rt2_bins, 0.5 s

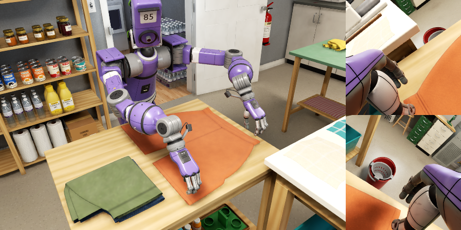R 770 -200 873, -1 0 -100, 100 -2 -1, 40, tips 14 19 124, 21 74 125, 4 74 126, -12 75 122. L 659 218 877, 0 0 -100, -100 0 0, 40, tips 15 -19 124, 21 -74 126, 4 -75 125, -12 -75 122. Base. Camera 1363 -601 1590, -74 43 -51, 53 85 -5

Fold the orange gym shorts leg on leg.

0 135 130 114 128 129 130 148 128 128 128 128 128 128 128 128 128 128 128 128 133 133 113 128 128 128 147 128 128 128 128 128 128 128 128 128 128 128 128 128 128 128
